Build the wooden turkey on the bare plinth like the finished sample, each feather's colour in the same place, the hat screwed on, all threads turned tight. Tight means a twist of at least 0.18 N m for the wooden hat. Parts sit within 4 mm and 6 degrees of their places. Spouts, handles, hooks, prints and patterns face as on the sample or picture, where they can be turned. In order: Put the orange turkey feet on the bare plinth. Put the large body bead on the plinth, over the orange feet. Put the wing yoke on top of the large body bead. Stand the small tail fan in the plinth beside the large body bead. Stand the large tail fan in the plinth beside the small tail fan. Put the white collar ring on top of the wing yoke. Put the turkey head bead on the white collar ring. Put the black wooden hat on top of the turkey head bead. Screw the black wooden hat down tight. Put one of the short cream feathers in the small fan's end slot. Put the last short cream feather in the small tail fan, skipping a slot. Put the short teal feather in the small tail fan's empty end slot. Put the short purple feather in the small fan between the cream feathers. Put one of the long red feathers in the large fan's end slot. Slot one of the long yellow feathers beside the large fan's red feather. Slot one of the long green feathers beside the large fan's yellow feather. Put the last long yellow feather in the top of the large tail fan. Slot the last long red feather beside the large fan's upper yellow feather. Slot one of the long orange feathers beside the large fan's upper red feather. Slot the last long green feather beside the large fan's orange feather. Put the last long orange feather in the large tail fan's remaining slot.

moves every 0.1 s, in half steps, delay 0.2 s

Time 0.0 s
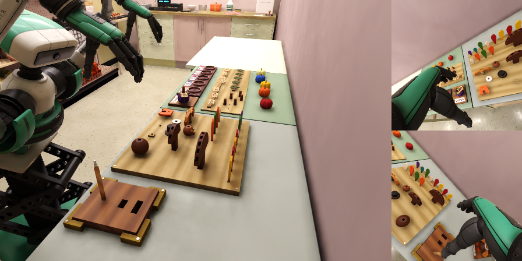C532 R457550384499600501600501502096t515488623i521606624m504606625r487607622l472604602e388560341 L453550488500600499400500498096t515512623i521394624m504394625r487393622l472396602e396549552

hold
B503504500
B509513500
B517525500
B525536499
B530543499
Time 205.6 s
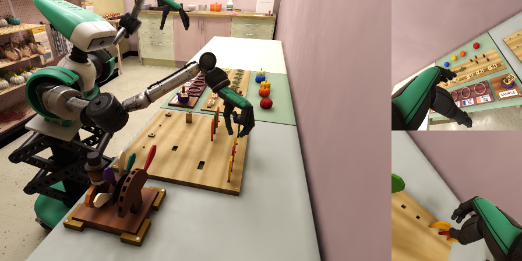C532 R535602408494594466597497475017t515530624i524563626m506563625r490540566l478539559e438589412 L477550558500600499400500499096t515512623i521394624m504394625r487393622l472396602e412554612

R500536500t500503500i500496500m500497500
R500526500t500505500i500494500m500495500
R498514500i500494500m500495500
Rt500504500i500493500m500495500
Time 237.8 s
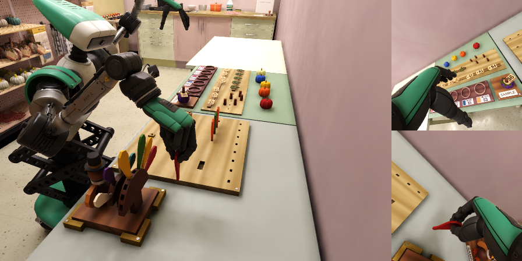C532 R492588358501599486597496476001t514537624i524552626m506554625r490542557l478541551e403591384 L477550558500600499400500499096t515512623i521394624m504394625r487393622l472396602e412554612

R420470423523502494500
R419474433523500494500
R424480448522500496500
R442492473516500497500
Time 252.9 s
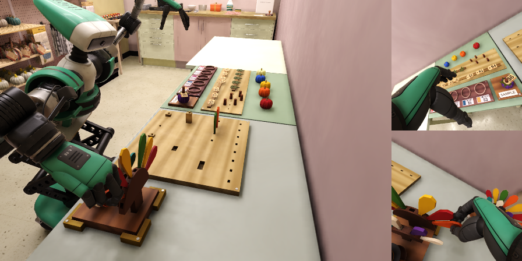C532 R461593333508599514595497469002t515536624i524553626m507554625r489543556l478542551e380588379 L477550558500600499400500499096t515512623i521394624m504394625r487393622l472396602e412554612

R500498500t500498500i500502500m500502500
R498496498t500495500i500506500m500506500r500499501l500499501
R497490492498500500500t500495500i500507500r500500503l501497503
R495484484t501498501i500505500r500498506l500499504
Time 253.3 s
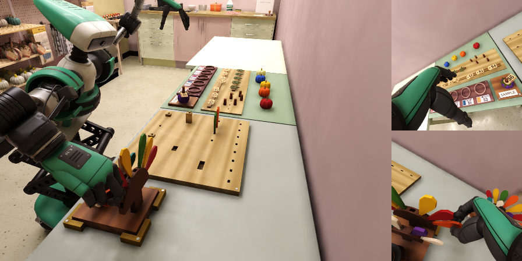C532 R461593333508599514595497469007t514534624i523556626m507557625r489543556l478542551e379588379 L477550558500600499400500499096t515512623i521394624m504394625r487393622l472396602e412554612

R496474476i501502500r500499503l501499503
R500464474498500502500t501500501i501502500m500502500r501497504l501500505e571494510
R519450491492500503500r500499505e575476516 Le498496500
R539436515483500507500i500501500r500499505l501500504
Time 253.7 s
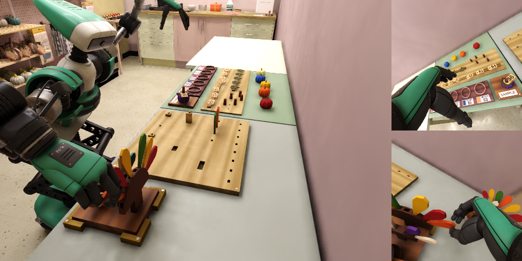C532 R460589329508599514595496469016t515531624i523562626m507562625r490541561l478540555e386589380 L477550558500600499400500499096t515512623i521394624m504394625r487393622l472396602e412554612

R553438538475500508500r500500502l500500502
R562452557473500508500r500500501
R558484573475500508500
R555514587475498506500
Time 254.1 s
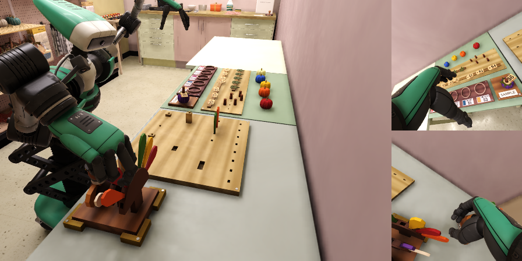C532 R469578333504600501595497469018t515530625i524563626m507563625r490540565l479539559e400584384 L477550558500600499400500499096t515512623i521394624m504394625r487393622l472396602e412554612

R553532595477498506500
R552536598477498506500
R554534601477500506500
R552532600477500508500
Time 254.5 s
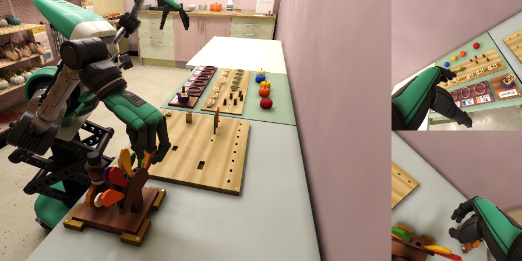C532 R481581351499599483596496471018t515530625i524563626m507563625r490540566l478539559e399589383 L477550558500600499400500499096t515512623i521394624m504394625r487393622l472396602e412554612

R550530600477498508500e535510513
R550528600477498506500e545506518
R548526602477498506500e550506522
R546526604477500508500
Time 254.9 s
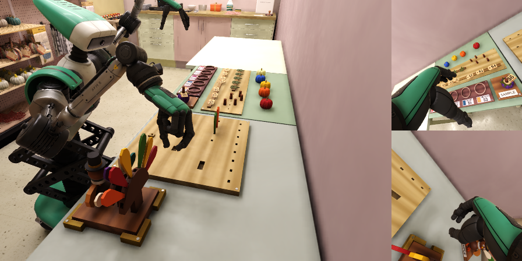C532 R491587372494594466596496472018t515530625i524563626m507563625r490540566l478539559e403592384 L477550558500600499400500499096t515512623i521394624m504394625r487393622l472396602e412554612

R546522604475500508500
R546522604475498508500
R544520604475498508500
R542518606475500506500
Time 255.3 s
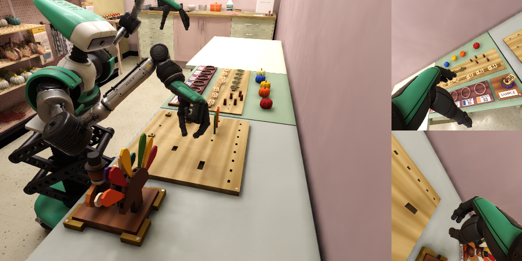C532 R501593393489586450596497473018t515530625i524563626m507563625r490540566l478539559e416594391 L477550558500600499400500499096t515512623i521394624m504394625r487393622l472396602e412554612

R540518608475500506500
R540516608473498508500e564490573
R540514608473498508500
R538512607475498508500
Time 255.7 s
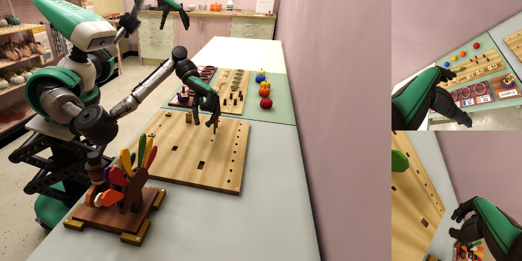C532 R510597415485575435597497475018t515530625i524563626m507563625r490540566l478539559e431595404 L477550558500600499400500499096t515512623i521394624m504394625r487393622l472396602e412554612

R535512609475498508500e550484596
R534510605473500508500e542476600
R529512591477500506500e531482593
R522516572484498505500
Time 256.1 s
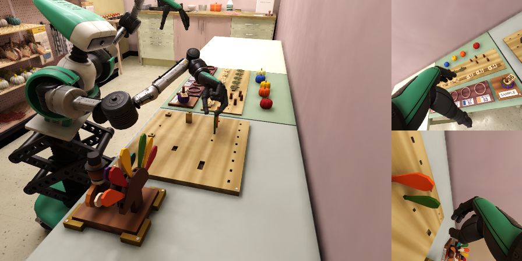C532 R518599438482560422597499476018t515530625i524563626m507563625r490540566l478539559e444592423 L477550558500600499400500499096t515512623i521394624m504394625r487393622l472396602e412554612

R513516541490498501500
R505518514
R502510500
hold
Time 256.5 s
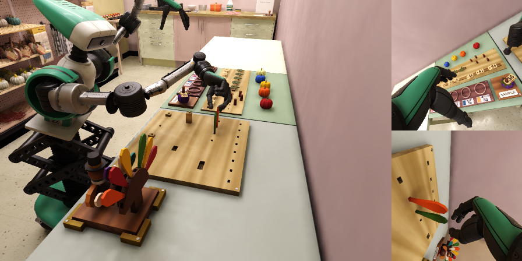C532 R522602451480550416597499476018t515530625i524563626m507563625r490540566l478539559e448590439 L477550558500600499400500499096t515512623i521394624m504394625r487393622l472396602e412554612

hold
hold
R498514500
R498528500
R500536500
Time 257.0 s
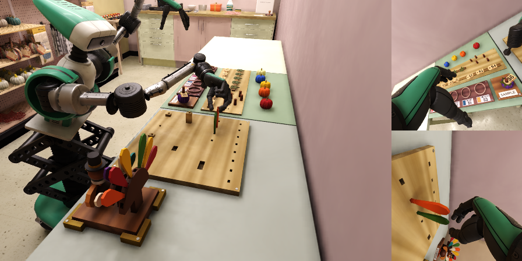C532 R522603451481550416597499477018t515530625i524563626m507563625r490540566l478539559e448590439 L477550558500600499400500499096t515512623i521394624m504394625r487393622l472396602e412554612

R500534500t500504500i500497500m499497500
R500524500t500506500i500494500m499495500
R498512500t500506500m500495500
R498504500t500506500i500494500m500495500
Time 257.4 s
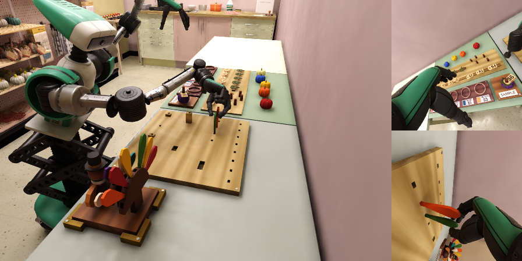C532 R522610451481550416597499477016t515531625i524562626m507563625r490540566l478539559e448594439 L477550558500600499400500499096t515512623i521394624m504394625r487393622l472396602e412554612

Rt500506500i500494500m500495500
R500500500t500506500i500494500m500495500
Rt500504499i500497499m500499500
Rt501510496i499496498m500497498r500500499
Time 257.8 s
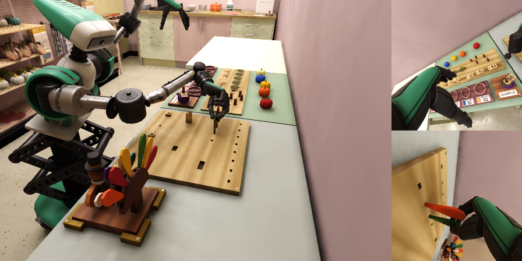C532 R522612451481550416597499477004t515537625i524556626m506557626r490540566l478539559e448595438 L477550558500600499400500499096t515512623i521394624m504394625r487393622l472396602e412554612

R500498500t502517493i498493496m499495496r500500497l501500497
R500490500t502520492i497491496m499492496
R498478498500498500500t502518493i497490496r500500497
R494464494502498500500r500500497l501501498
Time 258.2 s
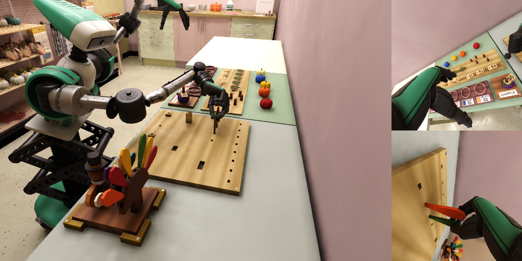C532 R522612451481550416597499477002t515539625i524555626m506556625r490540565l479539559e448595439 L477550558500600499400500499096t515512623i521394624m504394625r487393622l472396602e412554612

R491452483504500498500m500492496l501501498
R479448458510500497500r500500497l500500498e486464449
R467448431516500495500r500500497l500500498e473458418
R459450414522500496500e461470405
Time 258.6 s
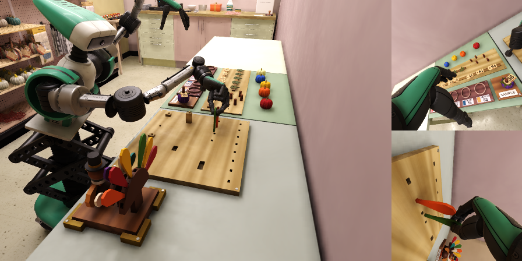C532 R522605449481551416597499478001t515540624i523555626m506556625r490540561l479540555e448592437 L477550558500600499400500499096t515512623i521394624m504394625r487393622l472396602e412554612

R455456406525502494500r500501498l500501498e455488406
R458472400523502494500e447502407
R462486399523500494500
R462496395525500494500r500501499l500501499
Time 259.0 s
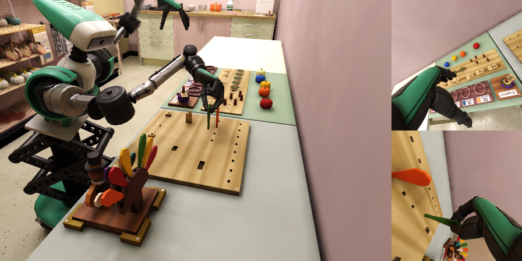C532 R514595433484564425597498477001t515540624i523555626m506556625r490540558l479540553e441586418 L477550558500600499400500499096t515512623i521394624m504394625r487393622l472396602e412554612

R460504392525502494500
R462504393523502494500
R462504393522500496500r499501499
R462504393523500494500e418504443
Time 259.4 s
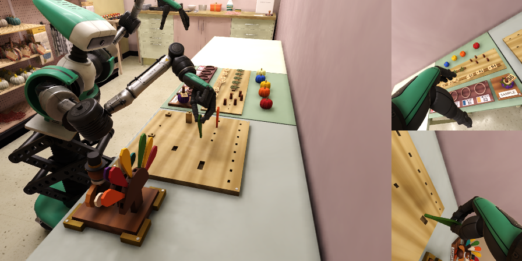C532 R506594411487577437597497476001t515540624i523555626m506556625r490541557l478541552e427589400 L477550558500600499400500499096t515512623i521394624m504394625r487393622l472396602e412554612

R462504393523500494500e418500451
R462502393525500494500
R462504393525500494500
R462506393523500492500
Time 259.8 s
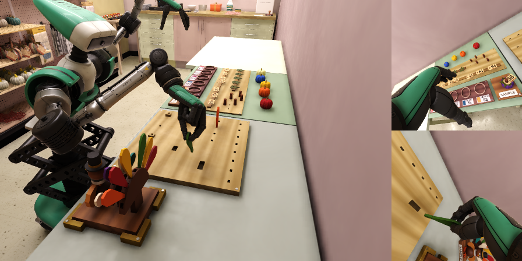C532 R498596388490586451597497476001t515540624i523555626m506556625r490542556l478542551e410591387 L477550558500600499400500499096t515512623i521394624m504394625r487393622l472396602e412554612

R462504393523500492500
R463504391523502494500
R463504391523502494500
R462506393523500494500
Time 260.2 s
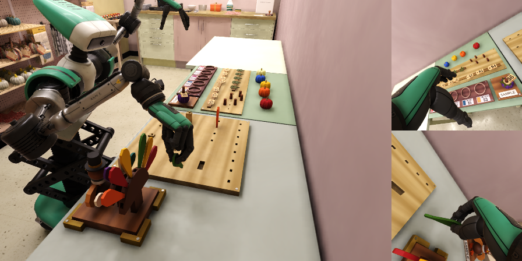C532 R490597366495594467597497475001t515540624i523555626m506556625r490542556l478542551e395591382 L477550558500600499400500499096t515512623i521394624m504394625r487393622l472396602e412554612

R460506392523500494500
R462504393523500492500
R460504394523500492500
R452506404523500494500
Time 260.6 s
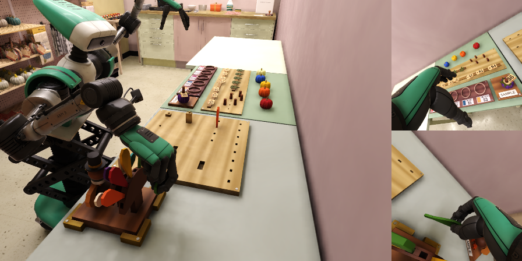C532 R482598343499599483596497474001t515540624i523555626m506556625r490542556l478542551e390590380 L477550558500600499400500499096t515512623i521394624m504394625r487393622l472396602e412554612

R440504419523500494500
R422502442521500494500
R411502465520502496500
R427502484514502497500
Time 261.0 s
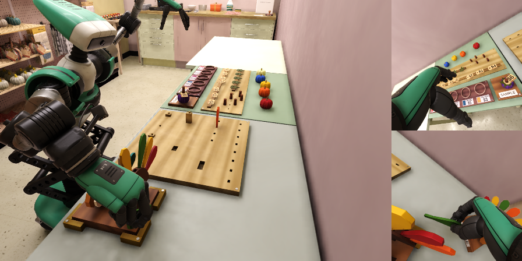C532 R472599323504600501596496473001t515540624i523555626m506556625r490542556l478542551e396588382 L477550558500600499400500499096t515512623i521394624m504394625r487393622l472396602e412554612

R456504500508500497500
R481506511504500498500
R497506514
hold
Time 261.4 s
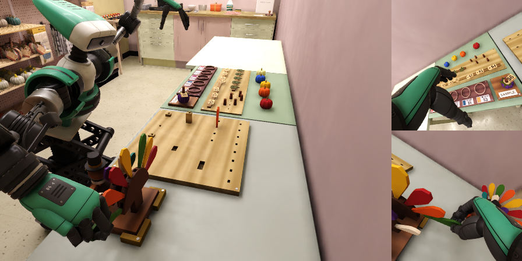C532 R458600319508599512596496472001t515540624i523555626m506556625r490542556l478542551e389588380 L477550558500600499400500499096t515512623i521394624m504394625r487393622l472396602e412554612

hold
hold
R500500504502500502500
R501500508
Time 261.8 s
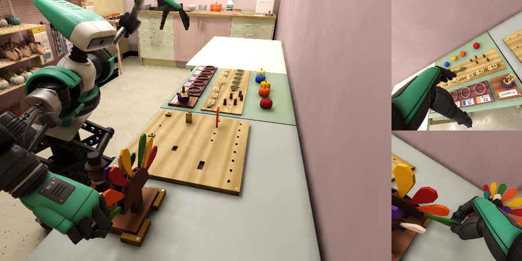C532 R457601321508599513596496472001t515540624i523555626m506556625r490542556l478542551e385589380 L477550558500600499400500499096t515512623i521394624m504394625r487393622l472396602e412554612

R503500510502500502500
R501502508502500502500
R501502508
R502502506
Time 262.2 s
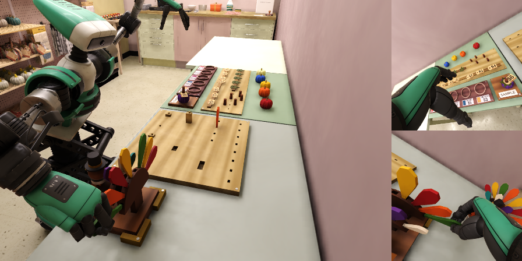C532 R458601323506599514596498472001t515540624i523555626m506556625r490542556l478542551e385589380 L477550558500600499400500499096t515512623i521394624m504394625r487393622l472396602e412554612

hold
hold
hold
R500500504
R502502506
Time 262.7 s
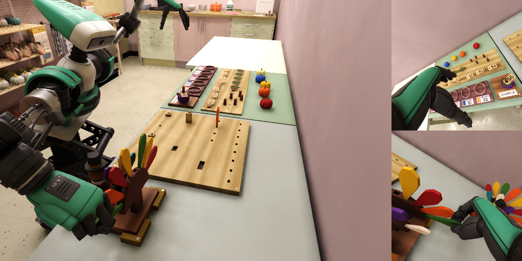C532 R458601323506599514596498472001t515540624i523555626m506556625r490542556l478542551e384589380 L477550558500600499400500499096t515512623i521394624m504394625r487393622l472396602e412554612

R501504510
R503504512500500502500
R503502512
R505502512
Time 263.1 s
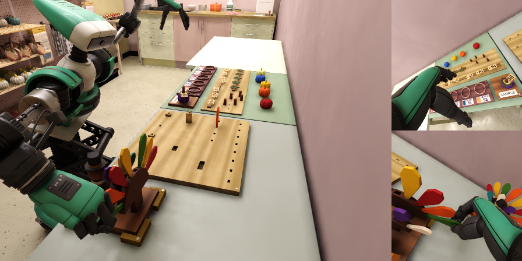C532 R458602324506599514596498472001t515540624i523555626m506556625r490542556l478542551e382589380 L477550558500600499400500499096t515512623i521394624m504394625r487393622l472396602e412554612

R505504512t504517494r500501499
R503504512
R503504512
R503504512
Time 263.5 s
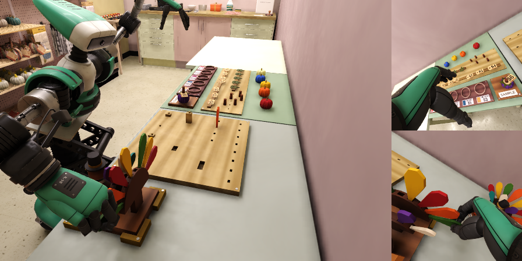C532 R459603327505599514596499472001t515539625i523555626m506556625r490542556l478542551e380589379 L477550558500600499400500499096t515512623i521394624m504394625r487393622l472396602e412554612

R503502510
hold
R500498502500500500500
R502500500
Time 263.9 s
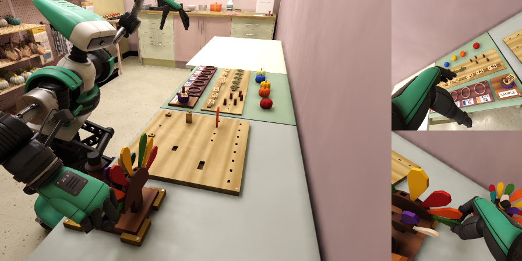C532 R459603328505599514596499471001t514539625i523555626m506555625r490543556l478542551e378589379 L477550558500600499400500499096t515512623i521394624m504394625r487393622l472396602e412554612

hold
hold
hold
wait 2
R502500502500498500500
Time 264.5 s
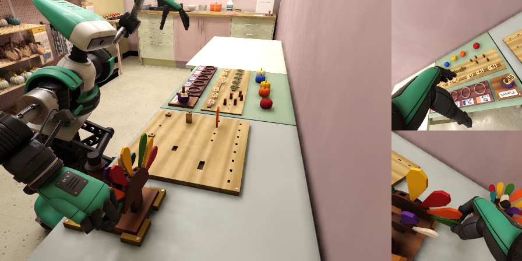C532 R459603328505599514596499471001t515539625i523555626m506555625r490543556l478542551e379589379 L477550558500600499400500499096t515512623i521394624m504394625r487393622l472396602e412554612

R502500504
R502498506496500502500
R502496506494500502500t503513495i499493497m499494497
R502496506494500502500t501504499i500498499m500498499
R502496504t500499500i500501500m500501500
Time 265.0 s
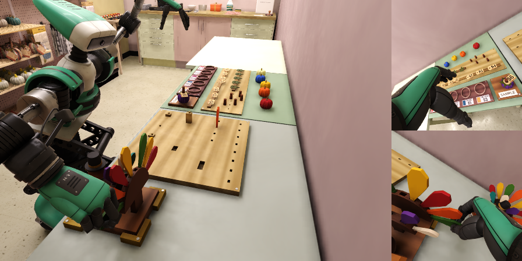C532 R459603328504599512596499472001t515539625i523555626m506555625r490543556l478542551e378589379 L477550558500600499400500499096t515512623i521394624m504394625r487393622l472396602e412554612

R502498502498498502500t500499500i500501500m500501500
Rt500498500i499502500m500502500
R500498500500500500500t501498500i500502500m500503500
Rt501494500i500506500m500506500r500499501l500499501
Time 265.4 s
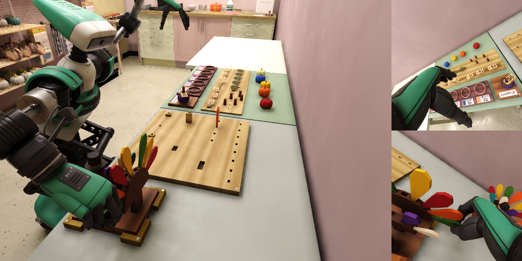C532 R459602328503599510596500473005t514537625i524556626m506557625r490543556l478542551e378588379 L477550558500600499400500499096t515512623i521394624m504394625r487393622l472396602e412554612

R498492494i500505500m500504500r500499502l500498504
R497482488t500497500i500503500m500502500r500498506l500499503
R495466482r500499504l501498503
R494450477l501499504
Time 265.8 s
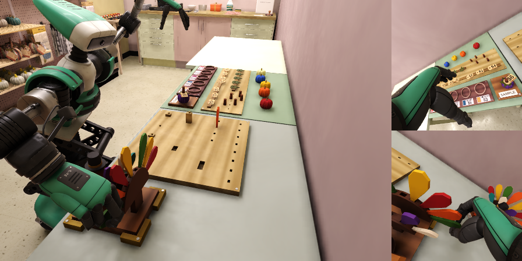C532 R459601328504599510596499472015t515532625i523562626m506562625r490542557l478540553e379589379 L477550558500600499400500499096t515512623i521394624m504394625r487393622l472396602e412554612

R494442475r500500502l501499504
R494440475t500499500i500501500m500501500
R496446480r500500502
R495454486r500500502l500500501
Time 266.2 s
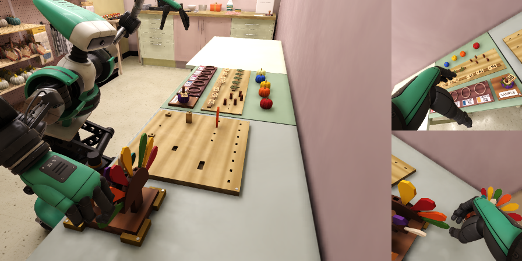C532 R458591322504599511596499472015t515532625i523562626m506562625r490541562l478539558e392587381 L477550558500600499400500499096t515512623i521394624m504394625r487393622l472396602e412554612

R494472494r500500502
R496488498r500500502
Rr500500502
hold
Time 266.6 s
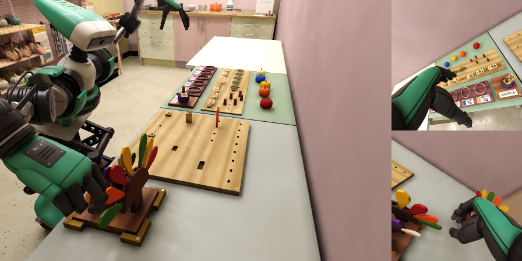C532 R457584320504599511596499472017t515531625i523563626m506563625r490541564l478539559e401571387 L477550558500600499400500499096t515512623i521394624m504394625r487393622l472396602e412554612

R500498500
R508492505498502500500
R527476516496504502500
R555458537492508505500
